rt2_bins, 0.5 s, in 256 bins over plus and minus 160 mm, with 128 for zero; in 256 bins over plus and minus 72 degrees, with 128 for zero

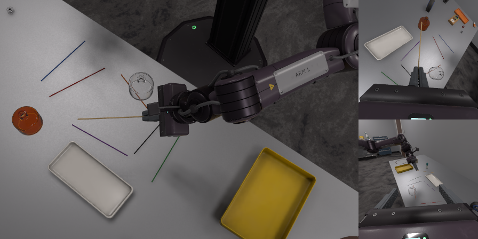R 471 -181 341, 30 88 -37, 95 -30 7, 110. L 589 204 170, 28 -55 -79, -65 -71 27, 2. Camera 818 469 1020, -30 -23 -93, -69 72 5

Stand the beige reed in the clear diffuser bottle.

0 128 128 128 128 128 128 0 106 103 162 119 136 137 255
